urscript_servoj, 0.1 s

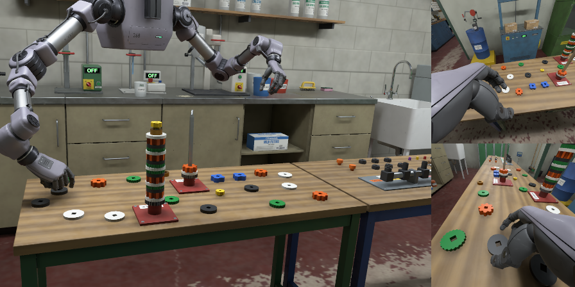R joints -10 52 61 104 -74 -70, 243 -521 27, -31 34 -89, 79 62 -4, 40, tips 15 9 124, 24 84 125, 5 43 74, -11 40 66, -27 38 59. L joints 13 45 115 73 -82 16, 482 317 322, -18 -42 -89, -95 31 5, 45, tips 15 -17 124, 23 -77 125, 5 -77 125, -11 -40 66, -27 -38 59. Torso joints 622. Base. Camera 1377 -1170 493, -60 77 -24, 78 62 6
servoj([-0.1786, 0.9004, 1.0722, 1.8191, -1.2946, -1.2237]) # right
rq_move(150) # right
set_thumb([0.015, 0.009, 0.124]) # right
set_index([0.024, 0.084, 0.125]) # right
set_middle([0.005, 0.043, 0.074]) # right
set_ring([-0.011, 0.040, 0.066]) # right
set_little([-0.027, 0.038, 0.059]) # right
servoj([0.2281, 0.7844, 2.0141, 1.2662, -1.4398, 0.2870]) # left
rq_move(136) # left
set_thumb([0.015, -0.017, 0.124]) # left
set_index([0.023, -0.077, 0.125]) # left
set_middle([0.005, -0.077, 0.125]) # left
set_ring([-0.011, -0.040, 0.066]) # left
set_little([-0.027, -0.038, 0.059]) # left
set_torso([0.622])
set_base([0.000, 0.000, 0.0000])

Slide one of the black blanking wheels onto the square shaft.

servoj([-0.1853, 0.9030, 1.0837, 1.8158, -1.2858, -1.2161]) # right
set_ring([-0.012, 0.040, 0.065]) # right
set_ring([-0.012, -0.040, 0.066]) # left
set_base([0.000, 0.000, -0.0003])
